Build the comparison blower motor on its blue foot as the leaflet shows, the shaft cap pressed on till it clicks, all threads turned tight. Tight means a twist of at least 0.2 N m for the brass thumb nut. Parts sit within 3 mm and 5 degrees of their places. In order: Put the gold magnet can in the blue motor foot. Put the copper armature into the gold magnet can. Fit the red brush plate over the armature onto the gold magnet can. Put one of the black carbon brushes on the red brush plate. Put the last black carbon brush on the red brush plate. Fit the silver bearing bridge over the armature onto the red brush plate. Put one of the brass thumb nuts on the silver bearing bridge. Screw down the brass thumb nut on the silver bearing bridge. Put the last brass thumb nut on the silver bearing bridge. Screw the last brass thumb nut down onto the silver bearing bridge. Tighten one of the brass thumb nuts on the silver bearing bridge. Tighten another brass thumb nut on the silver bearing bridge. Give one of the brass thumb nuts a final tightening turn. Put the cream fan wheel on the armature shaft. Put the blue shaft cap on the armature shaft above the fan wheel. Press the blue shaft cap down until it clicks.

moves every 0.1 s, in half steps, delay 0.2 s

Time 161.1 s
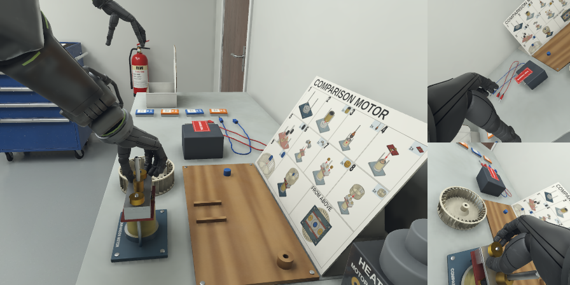C523 R468575382500600500563499577026t512520604i518558606m503559605r489560602l477561592e451494298 L437525489500600500401500484081t513510603i518411604m503410605r489410602l476412586e341499492

Rl500495500
Rm500498500r500494500l500495500
Rt502517496i499489498m500498499l500496500
Rt503529489i499482495m500494497
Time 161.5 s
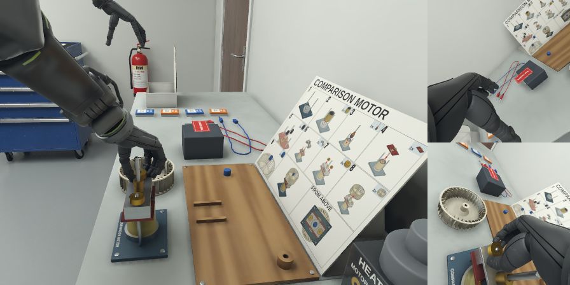C523 R468575382500600500563499577022t512521605i518556605m503555605r489553602l477555592e451494298 L437525489500600500401500484081t513510603i518411604m503410605r489410602l476412586e341499492

Rt503527490m500493497
Rt503528488i499481493m500492496
Rt504528488
R499498497499504502500t504529487i498480492m501491496
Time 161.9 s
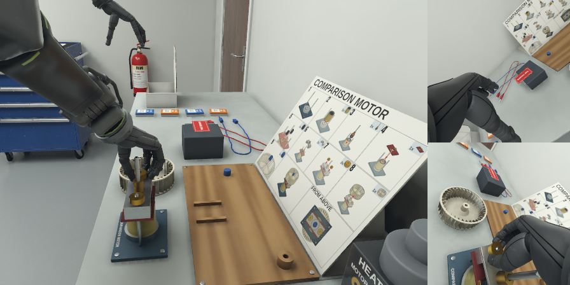C523 R468575382500600501563499577018t512524604i518555606m503554605r489549602l477551592e451494298 L436525489500600500401500484081t513510603i518411604m503410605r489410602l476412586e341499492

R499498497500516500500t504531485
R501498498498532499500t505533483i499478491m501490496
R501498496498544499500t506536480i500475489m501489495
R501498498500548500500t507537479m501488495
R501498498500550500500e510502535
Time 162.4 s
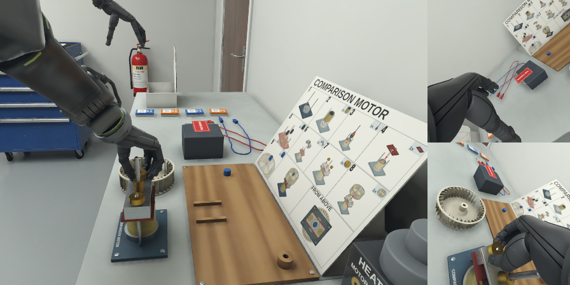C523 R468575382500600500569500573017t511525604i519555606m503555605r489549602l477551592e451494298 L437525489500600500401500484081t513510603i518411604m503410605r489410602l476412586e341500492

R501498496500552500500
R502498494500552500500
R502498494500550500500
R502498494501536498500t512537479
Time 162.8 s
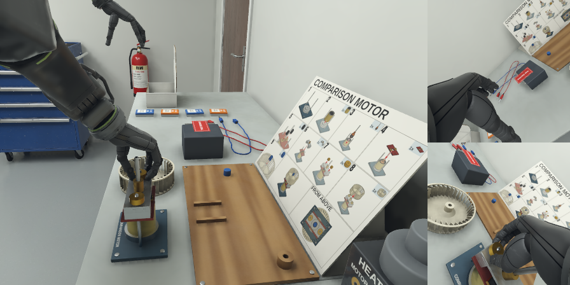C523 R468575382500600500586500551017t508525604i518554605m504555605r489549602l477551592e453495303 L436525490500600500401500484081t513510603i518411604m503410605r489410602l476412586e341499492

hold
hold
hold
Rt513537479m500486494
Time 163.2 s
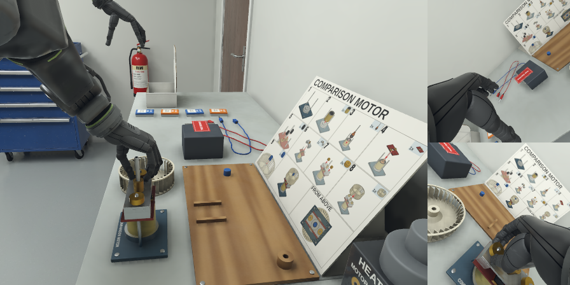C523 R468575382500600500595500532017t507525603i518554605m504556605r489549602l477551592e454495307 L436525490500600500401500484081t513510603i518411604m503410605r489410602l476412586e341499492

hold
R502498492499494502500t513532485i499480492m500491497e496494501
R502498494500478500500t513524490i499484494m500493498
R502498494500464500500t512516495i498488496m500496499
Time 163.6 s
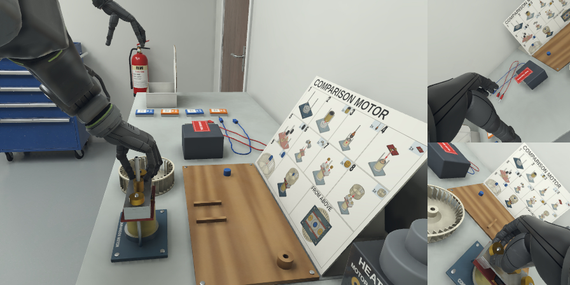C523 R468575382500600500595499531017t508525604i518554605m503555605r489549602l477551592e454495308 L436525489500600500401500484081t513510603i518411604m503410605r489410602l476412586e341499492

R499498496500454500500t509511497i496491497m500497499
R499498496500452500500t505507498i497492497m501498499
R499500497500450500500t502506499i498493498m501499500
R499498497500450500500t500504499i499494499m501500500e490494473
